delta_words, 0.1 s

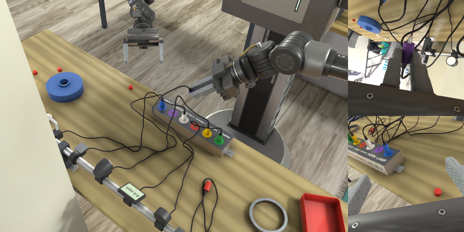R -74 718 914, 7 29 -95, -100 0 -8, 110. L 88 631 671, -79 60 6, 2 12 -99, 14. Base. Camera 826, 3 74 67, 100 -4 0

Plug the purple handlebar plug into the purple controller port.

R right 0 L left 15 down 5 away 51 tipnear 1 ccw 4 tipleft 9 close 13 B500500500
